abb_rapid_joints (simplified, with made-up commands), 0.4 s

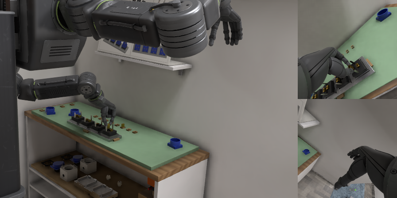R joints -61 81 87 125 85 -81 26, 400 -405 455, 0 0 -100, 100 0 0, 81, tips 13 -10 103, 18 89 104, 3 90 105, -11 90 102, -24 88 86. L joints 0 19 -44 115 -13 -75 50, 394 68 74, 1 0 -100, -100 -1 -1, 2, tips 13 -29 104, 14 -50 105, 5 -37 58, -8 -34 51, -18 -34 46. Torso joints 919. Base. Camera -501 -945 550, 72 64 -26, 68 -73 6
T_ROB_R: MoveAbsJ [-60.9,81.5,87.4,124.6,85.0,-80.8,26.5], v10, fine, tool0;
T_ROB_R: g_MoveTo 80.6;
T_ROB_R: Set_thumb [12.5,-10.4,103.3];
T_ROB_R: Set_index [17.8,89.0,104.3];
T_ROB_R: Set_middle [3.3,89.6,105.3];
T_ROB_R: Set_ring [-10.5,89.9,102.2];
T_ROB_R: Set_little [-23.7,87.8,85.8];
T_ROB_L: MoveAbsJ [0.4,19.4,-43.5,114.5,-13.5,-75.4,49.6], v10, fine, tool0;
T_ROB_L: g_MoveTo 1.9;
T_ROB_L: Set_thumb [12.9,-29.1,104.3];
T_ROB_L: Set_index [13.6,-50.3,105.2];
T_ROB_L: Set_middle [5.4,-37.0,57.9];
T_ROB_L: Set_ring [-8.0,-34.4,51.3];
T_ROB_L: Set_little [-18.1,-33.8,46.1];
Set_torso [919.2];
Set_base [0.0,0.0,0.0];

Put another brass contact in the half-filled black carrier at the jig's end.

T_ROB_L: MoveAbsJ [-0.3,19.1,-43.7,112.1,-14.7,-72.9,50.9], v40, fine, tool0;
T_ROB_L: g_MoveTo 0.1;
T_ROB_L: Set_thumb [12.6,-33.3,103.2];
T_ROB_L: Set_index [14.1,-46.3,104.1];
T_ROB_L: Set_middle [5.3,-36.9,57.7];
T_ROB_L: Set_ring [-8.1,-34.5,51.2];
T_ROB_L: Set_little [-17.8,-33.8,46.0];
Set_base [-0.1,0.1,0.0];
